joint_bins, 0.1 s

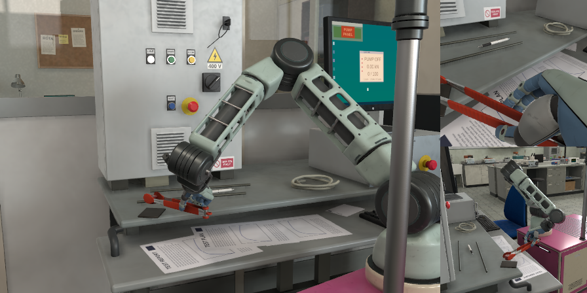R joints -10 44 66 119 100 -95 20, 666 306 769, 55 17 -82, 29 -96 -1, 20, tips 13 22 104, 20 55 105, 5 53 105, -8 36 47, -18 35 43. Camera -286 813 1099, 83 -53 -16, -54 -84 0

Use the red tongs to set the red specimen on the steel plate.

128 128 128 128 127 128 128 15 128 128 128 128 128 128 128 128 128 128 128 128 128 128 128
